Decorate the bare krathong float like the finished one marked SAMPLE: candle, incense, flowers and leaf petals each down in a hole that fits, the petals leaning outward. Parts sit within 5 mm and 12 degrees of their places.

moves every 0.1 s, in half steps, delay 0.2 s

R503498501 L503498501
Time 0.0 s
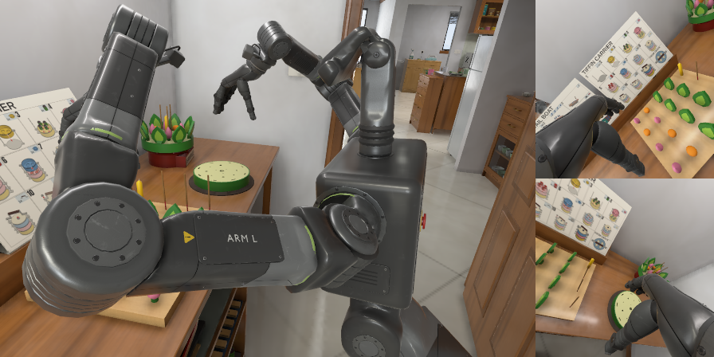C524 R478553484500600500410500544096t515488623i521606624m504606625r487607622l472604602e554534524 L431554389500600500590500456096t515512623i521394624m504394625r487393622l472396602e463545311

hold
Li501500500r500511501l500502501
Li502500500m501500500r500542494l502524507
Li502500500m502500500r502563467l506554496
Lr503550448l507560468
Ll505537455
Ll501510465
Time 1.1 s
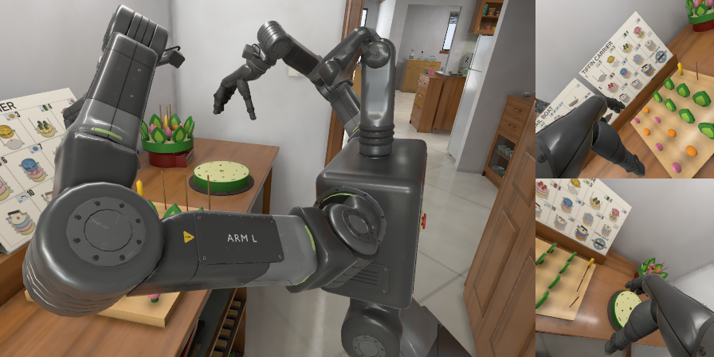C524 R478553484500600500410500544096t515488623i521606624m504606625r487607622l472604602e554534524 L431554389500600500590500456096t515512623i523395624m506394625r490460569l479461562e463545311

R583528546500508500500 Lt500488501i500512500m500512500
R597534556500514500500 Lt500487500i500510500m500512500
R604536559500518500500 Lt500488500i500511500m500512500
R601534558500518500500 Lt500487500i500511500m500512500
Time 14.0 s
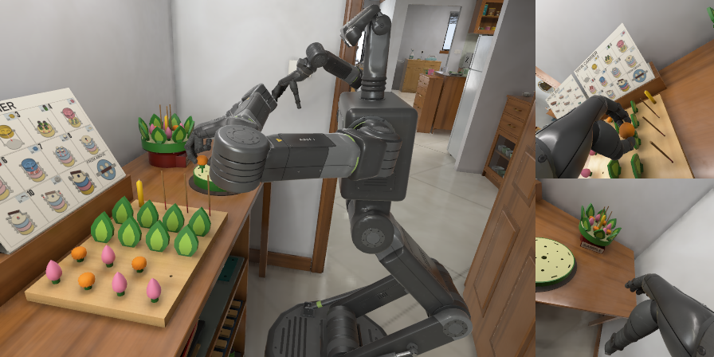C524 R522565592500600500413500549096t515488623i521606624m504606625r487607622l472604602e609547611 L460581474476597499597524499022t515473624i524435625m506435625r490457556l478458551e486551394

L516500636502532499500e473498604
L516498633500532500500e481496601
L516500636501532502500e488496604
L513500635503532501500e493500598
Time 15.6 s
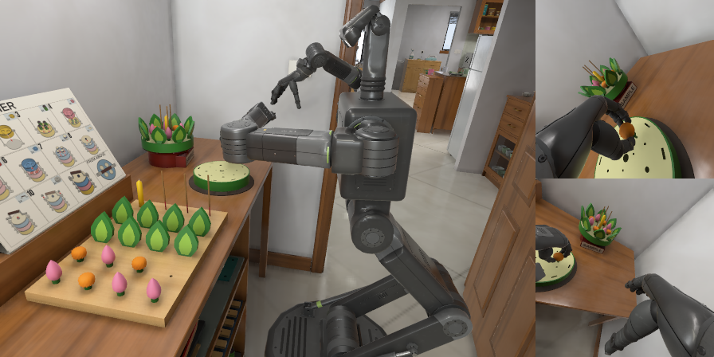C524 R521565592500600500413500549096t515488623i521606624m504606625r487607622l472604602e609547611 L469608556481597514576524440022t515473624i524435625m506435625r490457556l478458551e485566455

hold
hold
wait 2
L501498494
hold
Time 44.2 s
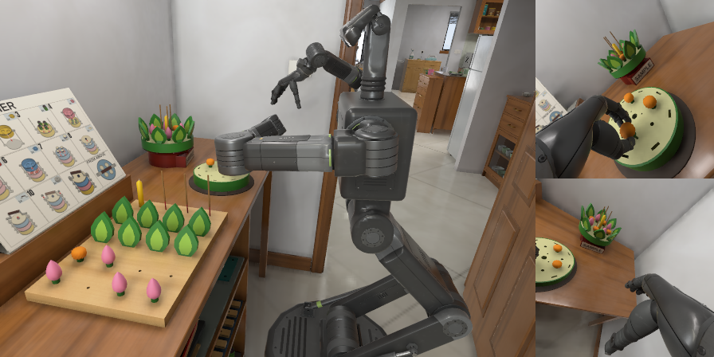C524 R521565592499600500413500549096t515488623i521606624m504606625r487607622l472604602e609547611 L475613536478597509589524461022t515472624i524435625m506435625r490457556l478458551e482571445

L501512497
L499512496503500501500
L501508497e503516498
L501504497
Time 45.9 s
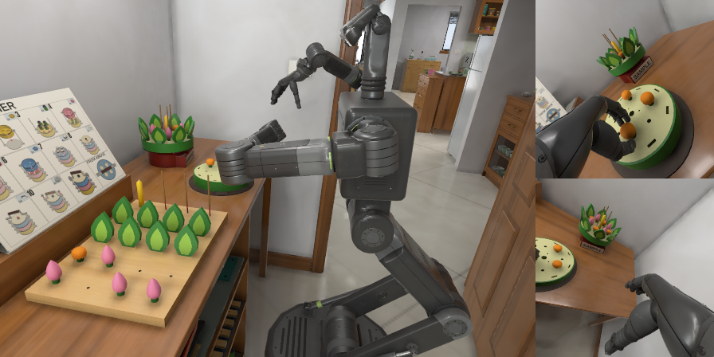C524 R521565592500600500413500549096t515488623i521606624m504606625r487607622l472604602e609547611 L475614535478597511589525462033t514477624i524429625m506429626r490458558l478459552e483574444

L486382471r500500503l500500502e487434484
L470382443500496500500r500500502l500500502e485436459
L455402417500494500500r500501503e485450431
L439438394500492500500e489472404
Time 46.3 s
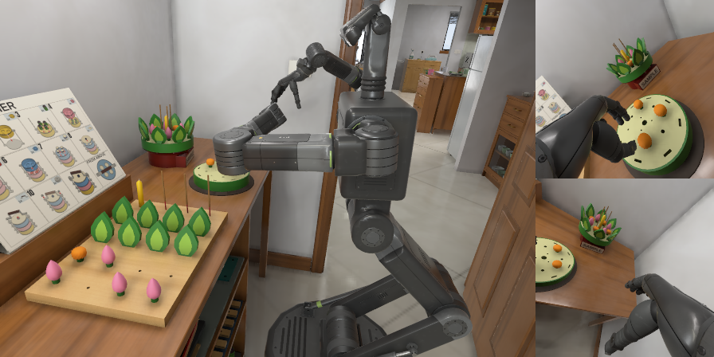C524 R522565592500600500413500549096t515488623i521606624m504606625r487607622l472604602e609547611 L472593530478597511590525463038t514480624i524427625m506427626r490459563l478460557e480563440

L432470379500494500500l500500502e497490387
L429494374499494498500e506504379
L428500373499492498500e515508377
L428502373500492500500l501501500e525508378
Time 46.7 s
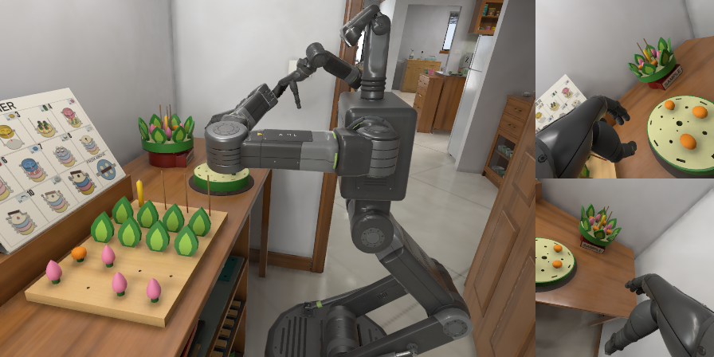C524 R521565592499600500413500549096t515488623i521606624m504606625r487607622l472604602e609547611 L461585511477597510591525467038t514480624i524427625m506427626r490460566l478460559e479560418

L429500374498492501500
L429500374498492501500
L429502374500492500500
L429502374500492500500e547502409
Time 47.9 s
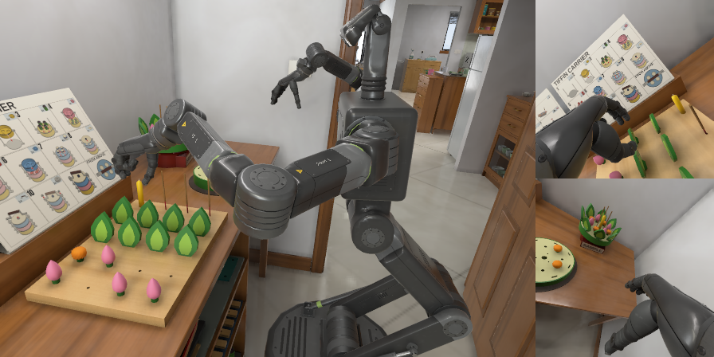C524 R522565592499600500413500549096t515488623i521606624m504606625r487607622l472604602e610547610 L417587436477597505595524481038t514480624i524427625m506427626r490460566l479461559e502563369

L433556396500494500500
L447586424500494500500
L462600453
L478586481
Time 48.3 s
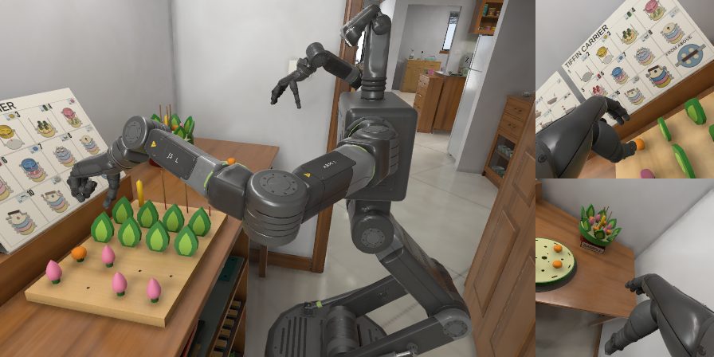C524 R521565592499600500413499549096t515488623i521606624m504606625r487607622l472604602e610547610 L402597412477597504596523486038t514480624i524427625m506427626r490460566l479461559e504565367

L487560494
L494528502
hold
hold
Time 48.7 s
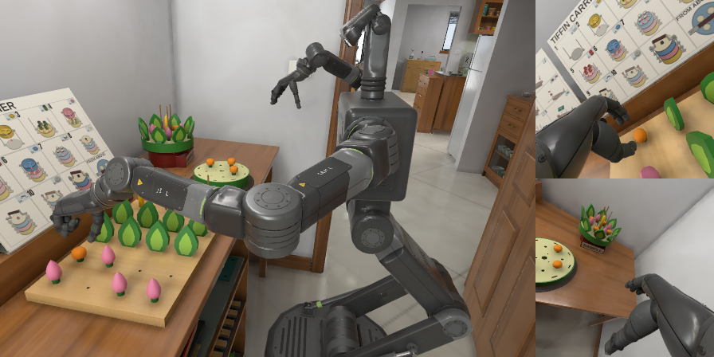C524 R521565592500600500413500549096t515488623i521606624m504606625r487607622l472604602e610547610 L399610409477597503596524487038t514480624i524427625m506427626r490460566l479461559e504570369

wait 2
L502500499
L503500501
L501500502
hold
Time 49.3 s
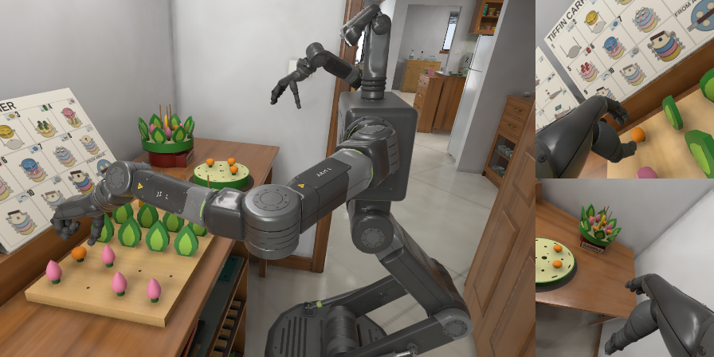C524 R521565592500600500413500549096t515488623i521606624m504606625r487607622l472604602e610547610 L399611409476597503596524487038t514480624i524427625m506427626r490460566l479461559e504570368

hold
hold
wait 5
L497512499
L493526500
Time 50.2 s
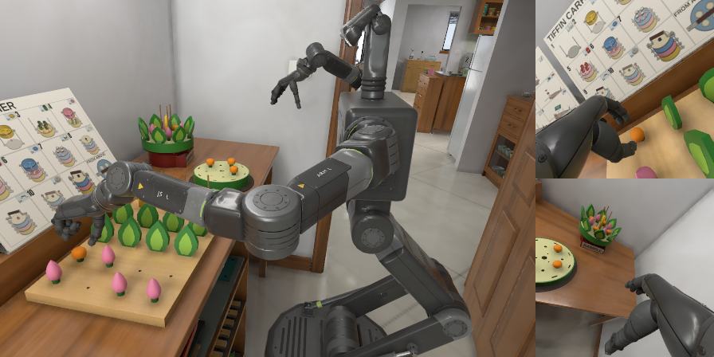C524 R521565592500600500413500549096t515488623i521606624m504606625r487607622l472604602e610547610 L399611410476597503596524487038t514480624i524427625m506427626r490460566l479461559e504570369

L491538501
L489538502
L491536501
L493528500t501497500i500503500m501503500e493504507
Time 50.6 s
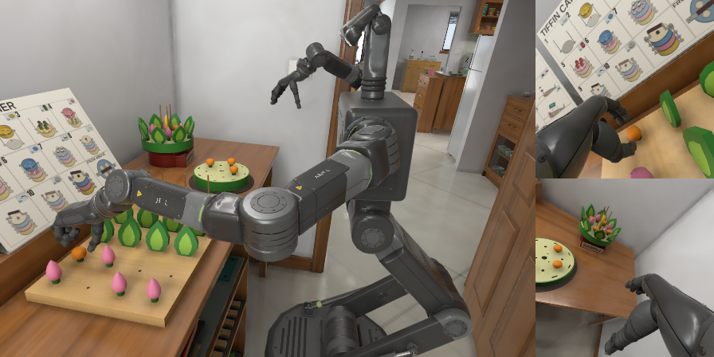C524 R521565592500600500413500549096t515488623i521606624m504606625r487607622l472604602e610547610 L397618410477597503596524487038t514480624i524427625m506427626r490460566l479461559e503573370

L497516499t501494500i500505500m501506500
Li500505500
L500498500t500495500i500505500m500506500
Lt500496500i500505500m500506500
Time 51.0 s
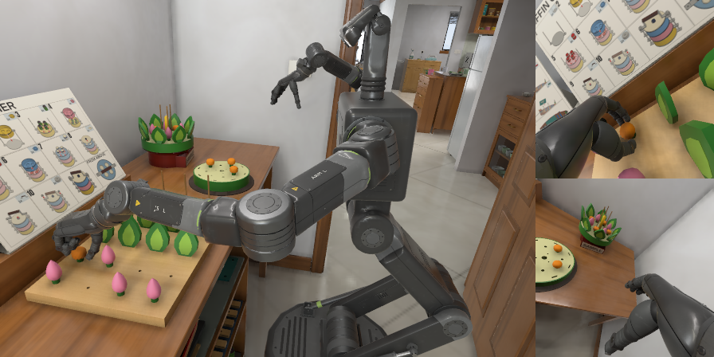C524 R521565592500600500413500549096t515488623i521606624m504606625r487607622l472604602e609547611 L396621410476597503596524487029t515475624i524431625m507432626r490460566l479461559e502574371

Lt500501500i500505500m500501500
Li500503500
Lt500492498i500502499m499504498
Lt501486497i499503499m499507498r500500497l500499498
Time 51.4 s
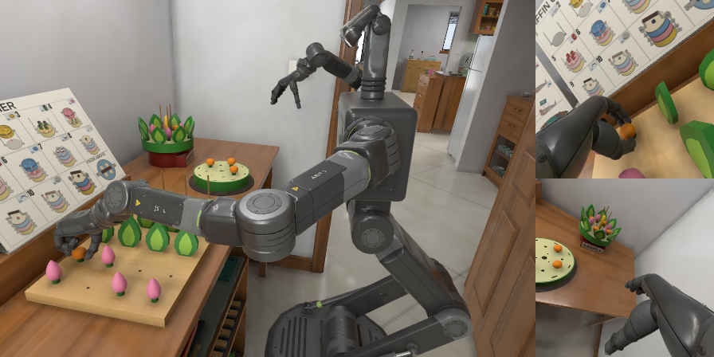C524 R521565592500600500413500549096t515488623i521606624m504606625r487607622l472604602e609547611 L396621410476597503596524487026t515476625i524436626m507433626r490460566l479461559e502574371

Ll501500497
L500494500i499504499r500500497l501500497
L500470500t500490498r500500497l501500498
L500436500m500507497r500500497l500500498
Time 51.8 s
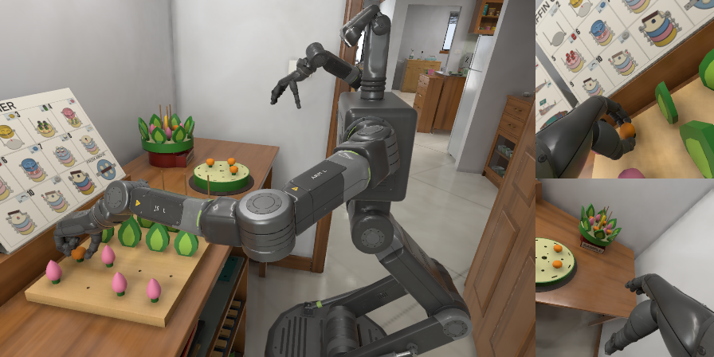C524 R521565592500600500413500549096t515488623i521606624m504606625r487607622l472604602e609547611 L396621410476597503596524487024t515473624i523435626m506434626r490460563l479461557e502574371

L503398505r500500497l500500498
L507374514500498500500
L517364532500496500500t500489497m500506498r500499497l500499498
L525370553500494500500e487452509
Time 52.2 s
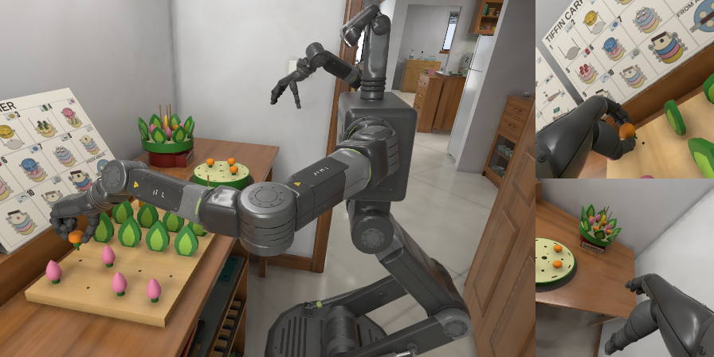C524 R521565592500600500413500549096t515488623i521606624m504606625r487607622l472604602e609547611 L397600412476597503596524488024t515474625i523436625m506435625r491460559l479461554e501568370

L539396580499494498500e481456518
L550426604499494498500t501487497i500505499m500507498r499499499l500499499e474466527
L557462623499492498500t501485496i499506498m500508497l500499499e472482533
L559484629500492500500r500499499l500499499e465492545
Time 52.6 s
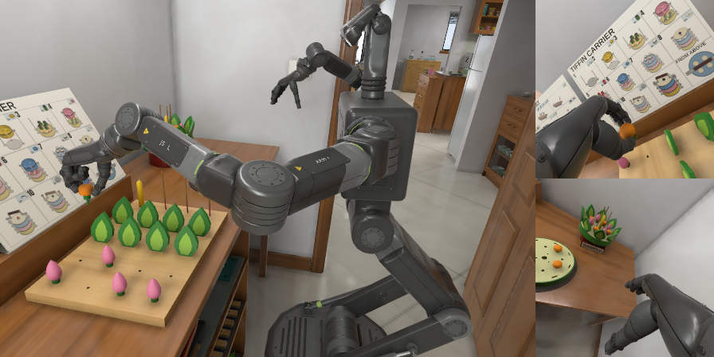C524 R521565592500600500413500549096t515488623i521606624m504606625r487607622l472604602e610547611 L404582426476597502597524491023t515473624i524436625m506434626r490459557l479460552e498560373

L561494632500492500500r500499499l500499499e460494555
L561496632502494499500e456494568
L563496631502494499500r500499499e455492578
L563496631500494500500e457490586
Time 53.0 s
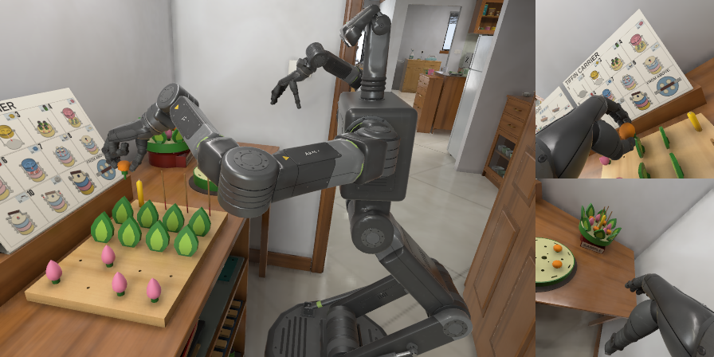C524 R521565592500600500413500549096t515488623i521606624m504606625r487607622l472604602e609547611 L418580455476597501597524497023t515473624i523436625m507435626r490458556l478458551e491558384

L562496629499492498500e456488601
L562496629499492498500e460488610
L563496631500494500500e467488620
L561496628500494500500t500487497r499499500e477488625
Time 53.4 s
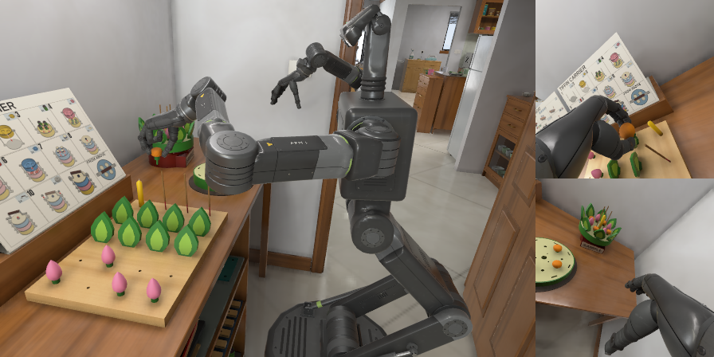C524 R521565592500600500413500549096t515488623i521606624m504606625r487607622l472604602e609547611 L431580482476597499597524502023t515473624i523436625m507435626r490458556l478458551e482556403

L562496629500494500500t501485496e486486631
L562498629500494500500t500486497e497472634
L563506628500492500500t501485496e509468633
L560516623500492500500e520472631
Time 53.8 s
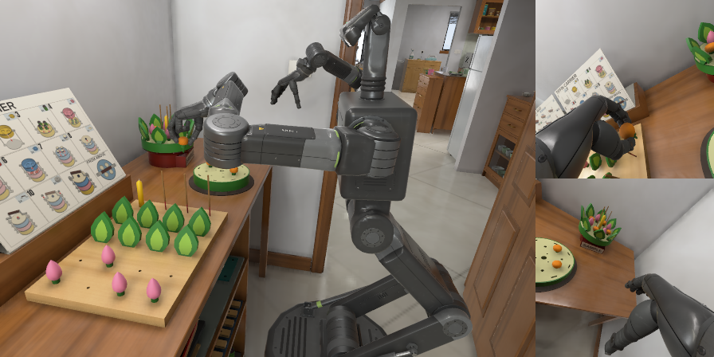C524 R521565592500600500413500549096t515488623i521606624m504606625r487607622l472604602e609547611 L441579505476597498597524506023t515473624i523436625m507435626r490457556l478458551e479553429

L553552609502494499500e523502614
L543586587502494499500e523534593
L528610556e519558564
L515614531t501487497i500505499e513564542
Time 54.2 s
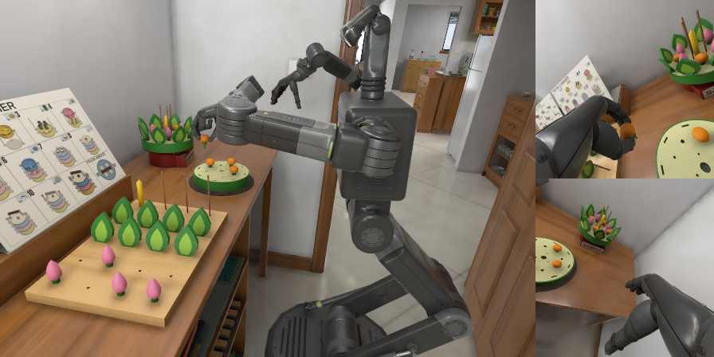C524 R522565592500600500413500549096t515488623i521606624m504606625r487607622l472604602e609547611 L452589527477597497597524511023t515473624i523436625m507435626r490457556l478458551e483552451

L507592510t500489497i500504499m500507498e508550519
L504562502
L500526500501500502500
Lm499507498
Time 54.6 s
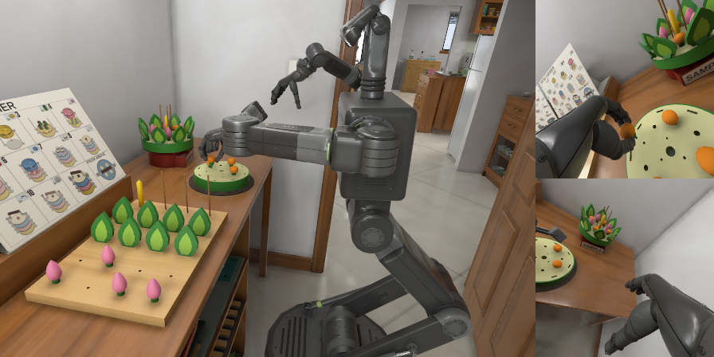C524 R521565592500600500413500549096t515488623i521606624m504606625r487607622l472604602e609547611 L455608532477597497596524511023t515473624i524436625m507434626r490457556l478458551e485562456

L501498497
hold
hold
hold
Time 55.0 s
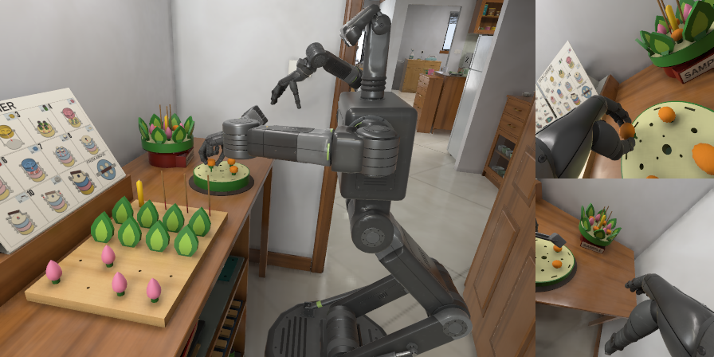C524 R521565592500600500413500549096t515488623i521606624m504606625r487607622l472604602e609547611 L455609532476597497596524512023t515473624i524436625m506434626r490457556l478458551e485563456

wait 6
L501500497
L501506497
L501510497
L501512497t501489498m500507497
L501510497
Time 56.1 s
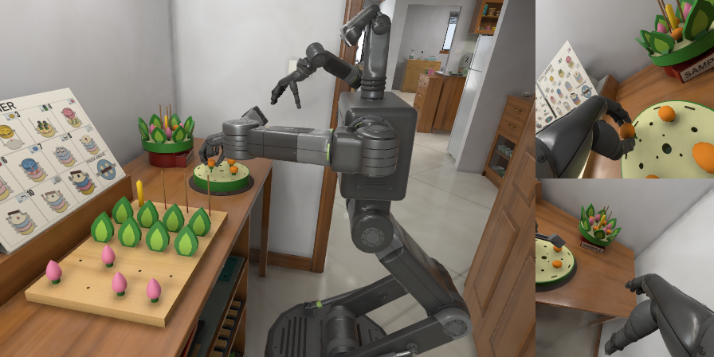C524 R521565592500600500413500549096t515488623i521606624m504606625r487607622l472604602e609547611 L455610532476597497596524512023t515473624i524436625m506434626r490457556l478458551e485564456

L501510497
L499510498
L499512498
L501498497
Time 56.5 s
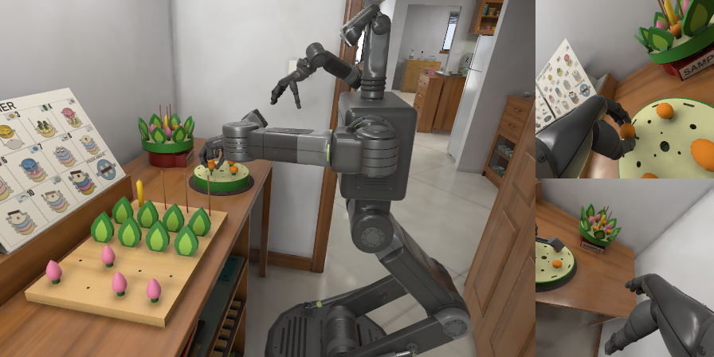C524 R521565592500600500413500549096t515488623i521606624m504606625r487607622l472604602e609547611 L454612531476597497596524512023t515474625i524436625m506435625r490457556l478458551e485565456

Lt501488497i499504499
hold
hold
hold
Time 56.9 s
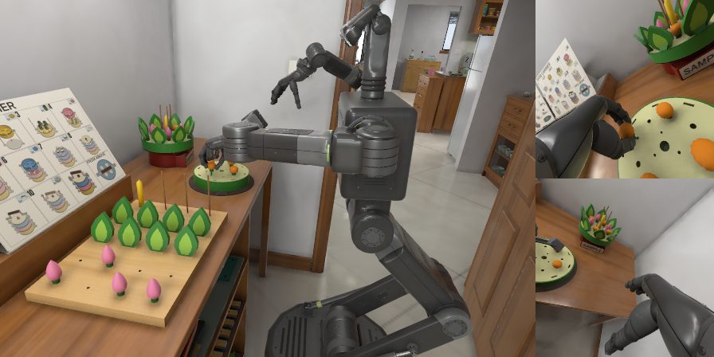C524 R521565592500600500413500549096t515488623i521606624m504606625r487607622l472604602e609547611 L455612531476597497596524512022t516473624i524436625m506435625r490457556l478458551e485565456

hold
L500484500t500490497
L500474500
L502476499m500506498
hold
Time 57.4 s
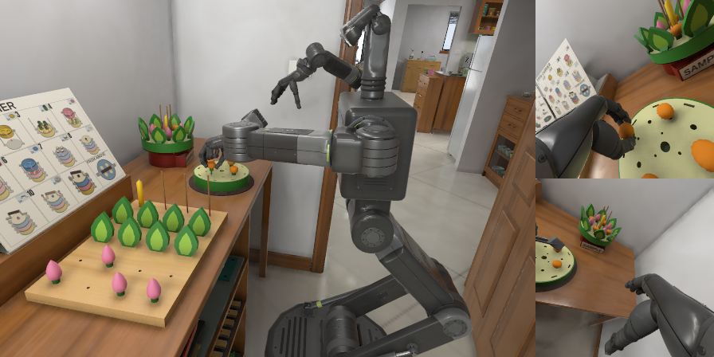C524 R521565592500600500413500549096t515488623i521606624m504606625r487607622l472604602e609547611 L455609532476597497596524512022t516473624i524436625m506435625r490457556l478458551e485564456

hold
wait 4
L499500498
L500504500
L499510503
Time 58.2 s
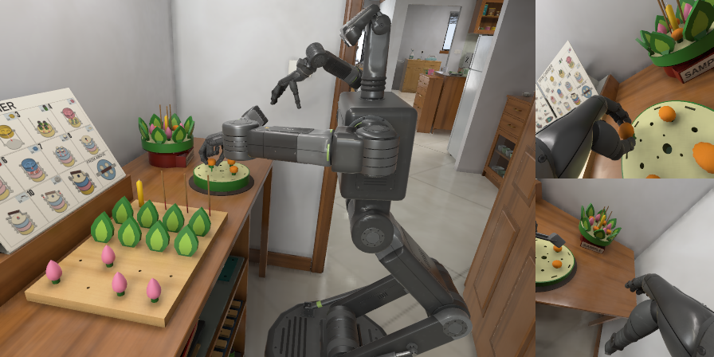C524 R521565592500600500413500549096t515488623i521606624m504606625r487607622l472604602e609547611 L455609532476597497596524512022t516473624i524436625m506435625r490457556l478458551e485564456

L501510504
L501510502
L500510500t499490498
L501512497
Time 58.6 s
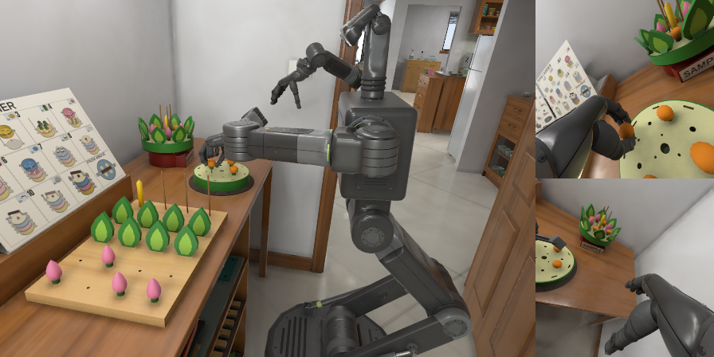C524 R521565592500600500413500549096t515488623i521606624m504606625r487607622l472604602e609547611 L455611532476597497596524512022t516473624i524436625m506435625r490457556l478458551e486565457

L501512497
L501510497
L499510498502500499500
L501510497503500501500
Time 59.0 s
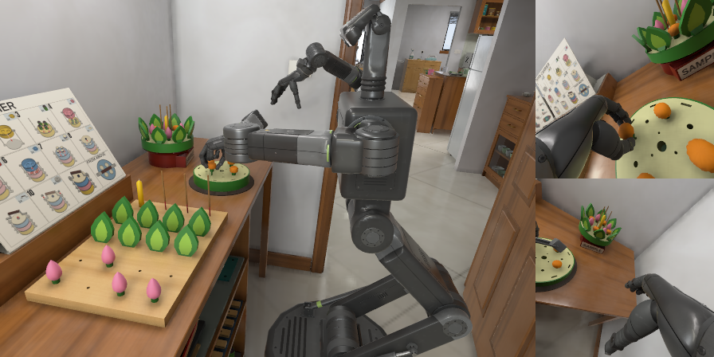C524 R521565592500600500413500549096t515488623i521606624m504606625r487607622l472604602e609547611 L455614532476597497596524512023t515473624i523437625m506435625r490457556l478458551e486566457

L501512497503500501500
L502510496503500501500
L501506497
L501502497
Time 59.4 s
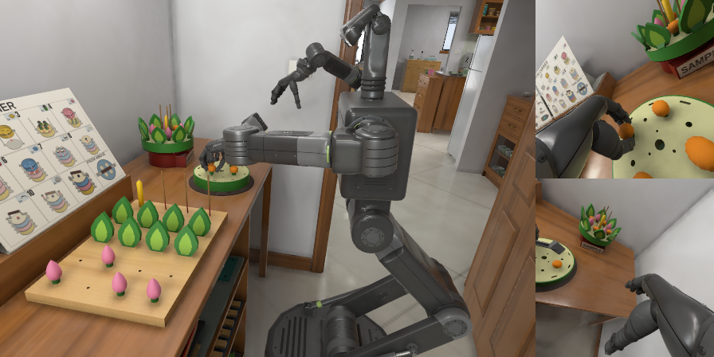C524 R521565592500600500413500549096t515488623i521606624m504606625r487607622l472604602e609547611 L455616532476597499596524512023t515473624i523437625m506435625r490457556l478458551e486568456

hold
hold
Lt500492498i500502499m500505498
L501496497t500497500i500501500m500502500
Lt500501500i500499500m500499500
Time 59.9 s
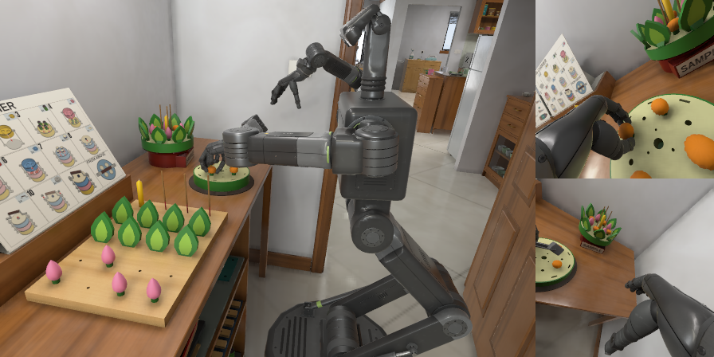C524 R521565592500600500413500549096t515488623i521606624m504606625r487607622l472604602e609547611 L455617532476597499596524512023t515473624i524436625m506435625r490457556l478458551e486569456

Lt500501500i500499500m500499500
Lt500502500i500498500m500498500
Lt500502500i500497500m500498500
Lt500503500i500496500m500497500
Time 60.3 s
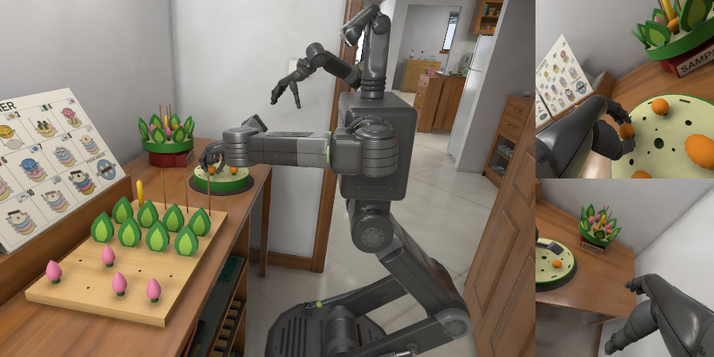C524 R521565592500600500413500549096t515488623i521606624m504606625r487607622l472604602e609547611 L455616532476597499596524512026t514475625i524435625m506433626r490457556l478458551e486568456

L499492498t500501500r500502502l500501502
L499468498t500502500i500496501m500496500r500503504l501502503e498478501
L499438496r500502507l501502505e496462501
L499402484502502499500i500497500l500501504e489446483
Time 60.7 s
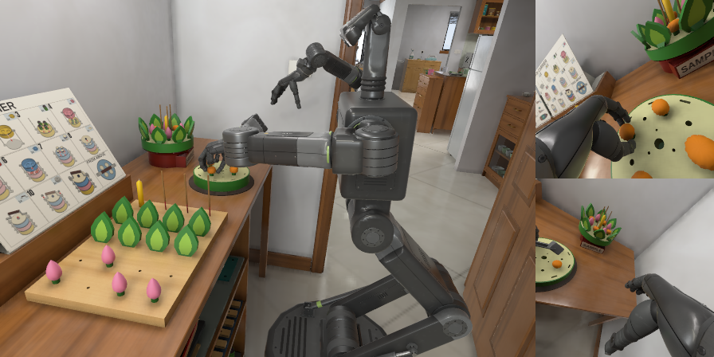C524 R521565592500600500413500549096t515488623i521606624m504606625r487607622l472604602e609547611 L455614532476597499596524512032t514477625i524431625m506429626r490459558l478459553e486567456

L500380467501508497500t501501500r500500504l500500502e484422465
L497382435499512496500l500500502e479410428
L496404404499516496500r500500502e477430393
L493442377500520493500r500500502e479468360
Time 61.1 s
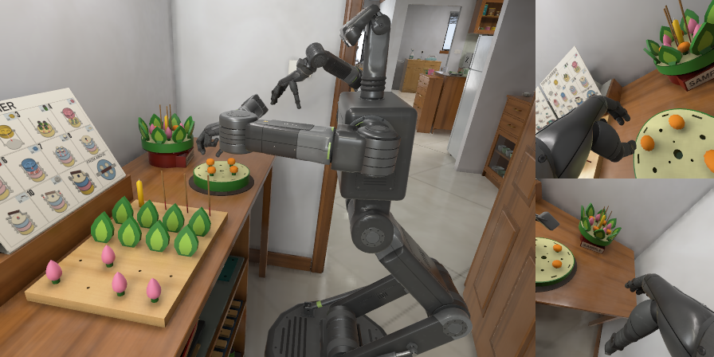C524 R521565592499600500413500549096t515488623i521606624m504606625r487607622l472604602e609547611 L454593526477597500597523508036t515479625i524428625m507427626r490460564l478460557e482553448

L492474361499522491500l501500501e489492342
L492498354499522491500l501500501e503506335
L494506353497522492500e520512331
L495510355497520492500l500500501e536524337
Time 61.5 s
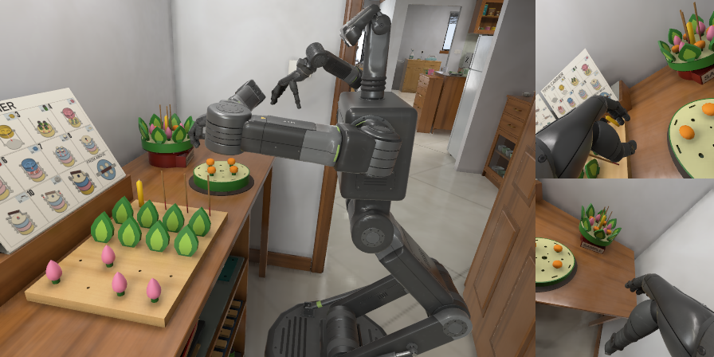C524 R521565592499600500413500549096t515488623i521606624m504606625r487607622l472604602e609547611 L453586500482598503598519494036t515479625i524428625m506427626r490460566l479460559e480549418

L494508353497520492500e554528339
L494510353497522492500
L492506354498522494500
L492508354498520494500
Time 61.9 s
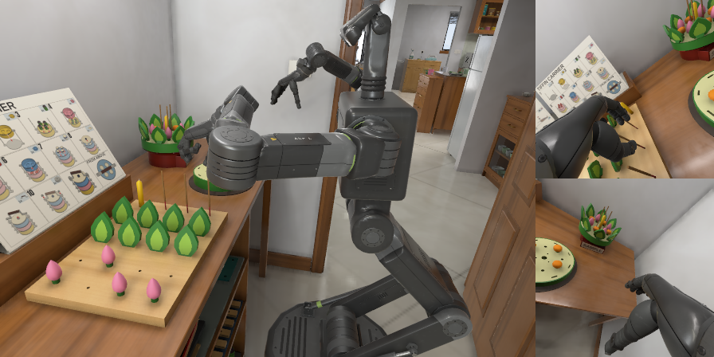C524 R521565592500600500413500549096t515488623i521606624m504606625r487607622l472604602e610546610 L452588468487599504596513477036t515479625i524428625m506427626r490460566l478460559e490554385

L492508354497520492500
L492508354497522492500
L492506354497522492500
L492506354497522495500
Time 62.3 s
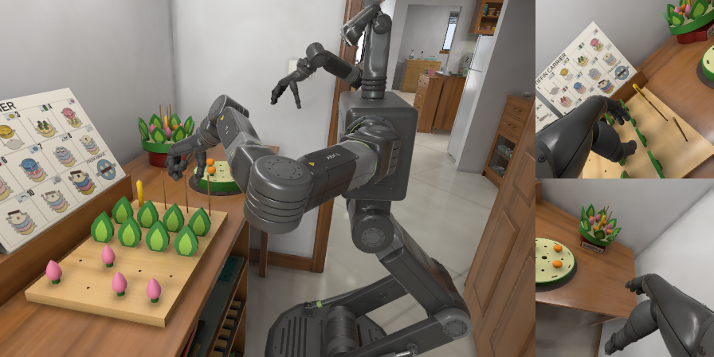C524 R522565592499600500413500549096t515488623i521606624m504606625r487607622l472604602e610546610 L450590439493600504592508463036t515479625i524428625m506427626r490460566l478460559e511557361

L493508356497522495500
L491508357497520495500
L491510357494520494500
L491518357494520494500
